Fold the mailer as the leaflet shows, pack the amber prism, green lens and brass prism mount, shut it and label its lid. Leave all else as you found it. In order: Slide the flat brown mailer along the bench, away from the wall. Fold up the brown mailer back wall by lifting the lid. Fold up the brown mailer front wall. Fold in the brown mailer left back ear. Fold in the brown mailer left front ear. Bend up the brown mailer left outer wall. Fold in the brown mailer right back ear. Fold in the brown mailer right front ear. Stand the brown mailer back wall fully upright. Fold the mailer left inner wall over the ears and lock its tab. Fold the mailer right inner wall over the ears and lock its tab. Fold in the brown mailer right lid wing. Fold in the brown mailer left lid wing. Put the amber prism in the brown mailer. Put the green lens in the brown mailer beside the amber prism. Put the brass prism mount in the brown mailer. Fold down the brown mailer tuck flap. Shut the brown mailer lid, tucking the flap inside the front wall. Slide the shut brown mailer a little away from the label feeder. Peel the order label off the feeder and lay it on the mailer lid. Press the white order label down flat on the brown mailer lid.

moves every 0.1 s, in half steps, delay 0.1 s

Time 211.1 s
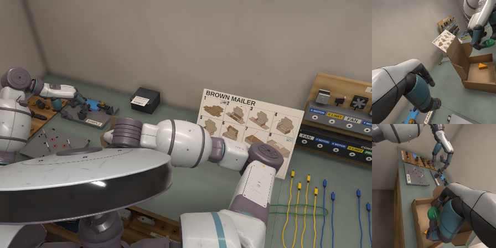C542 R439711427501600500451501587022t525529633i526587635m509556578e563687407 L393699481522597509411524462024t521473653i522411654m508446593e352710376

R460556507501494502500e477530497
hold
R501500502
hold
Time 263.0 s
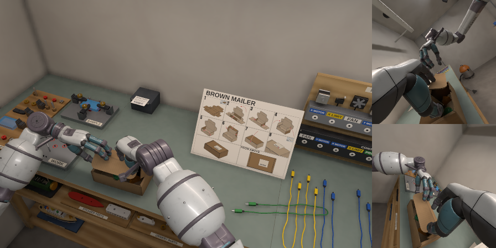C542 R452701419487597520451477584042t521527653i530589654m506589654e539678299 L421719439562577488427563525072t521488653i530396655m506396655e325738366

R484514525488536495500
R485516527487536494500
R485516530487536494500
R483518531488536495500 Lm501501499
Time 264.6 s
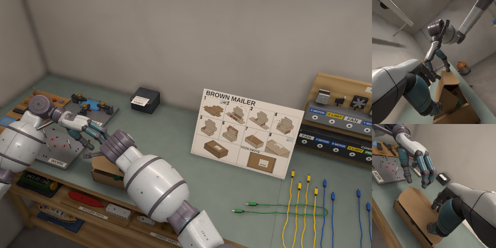C542 R447713430500600505495495600043t521527653i530589654m506589654e527682319 L420712456550586486418552524060t522480653i530399655m506402654e329719385

L555504577497498532500t500502500i500502500
Ri500499500 L577520546500498521500m500501500
L594536520502500515500
L603542508502500512500
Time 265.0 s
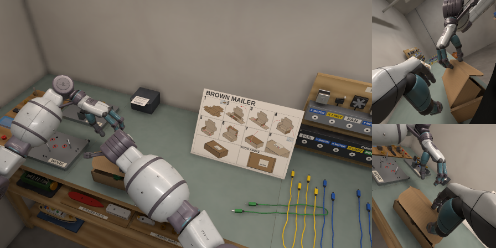C542 R447713430500600505495495600043t522527653i530589654m506589654e527683319 L432715470532593484409535523060t521482653i530401655m505402654e344703396

L603548499502500512500
L597558493502500512500
L580572482502500512500
L561586470502500512500
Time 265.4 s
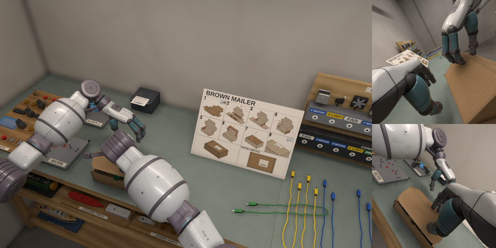C542 R447713430500600505495495600043t522527653i530589655m506589654e527683319 L451726470523596484406526524060t521482653i530402655m505402654e359698396

L537568472501500511500
L517530486
hold
hold
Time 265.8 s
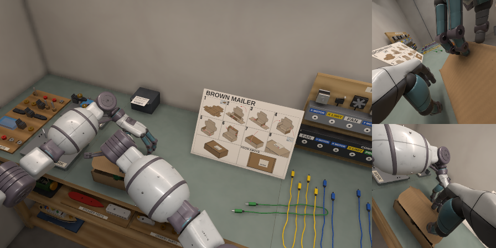C542 R447713430500600505495495600043t522527653i530589655m506589654e527683319 L458736466517597484405520524060t521482653i530402655m505402654e362700394

L497502490
L495504480502502499500
L493506476
Ri501499500 L493502479
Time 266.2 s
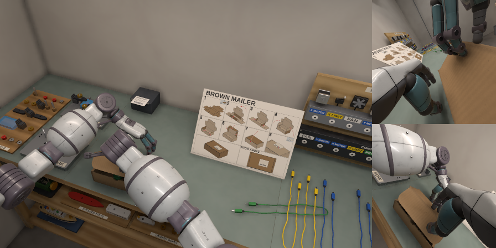C542 R447713430500600505495495600043t522527653i530589655m506589654e527683319 L457737463517597485405521525060t521482653i530402655m505402654e359705392

L495502487
R500502500503500501500
R498506501516502500500
R498510504528502500500i500499500 L502500499
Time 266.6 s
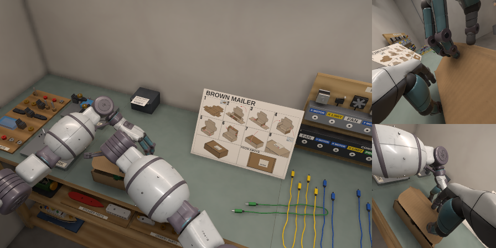C542 R447713430500600507496493600043t522526654i531589655m506589654e527684318 L456737461517597485405521525060t521482653i530402655m505402654e358707391

R500516507523502500500t500501500i499500500
R503520514514502501500
R504528516510500501500
R504534511510500501500
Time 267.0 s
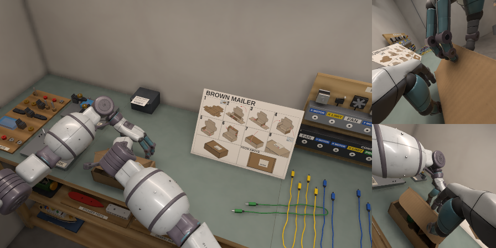C542 R447716433499598521497479598043t521526654i530589655m506589654e528689313 L456737460518597485405521525060t521482653i530402655m505402654e358706391

R503536501512500500500t500502499
R499534491513500499500e504526470
R498534485516500500500e505528465 Li500501500
R497534483516500500500t499503500e504530463
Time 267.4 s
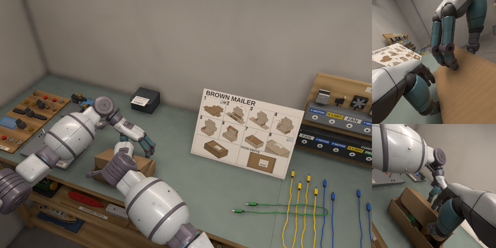C542 R447722433499596529497471596044t522525653i530590655m506589654e528695308 L456737460518597485405521525060t521482653i530402655m505402654e358706391

R499526489
Rt499504500
R501506502500500500500t499505499m500499500
Ri501497500
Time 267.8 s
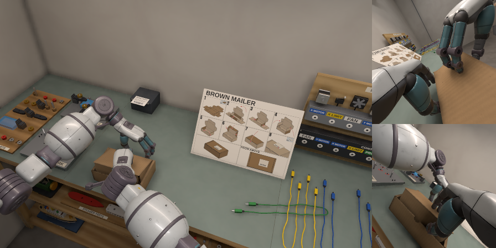C542 R447725431499594535497465594046t522525654i530591655m506590654e528697304 L456737460518597485405521525060t521482653i530402655m505402654e358707391

R501504502t499506499m500498500
R501504502497500499500t499503499i501500499m500501500 Li501501500
R500504507486500499500t499502499m500502500
R497504511474500499500
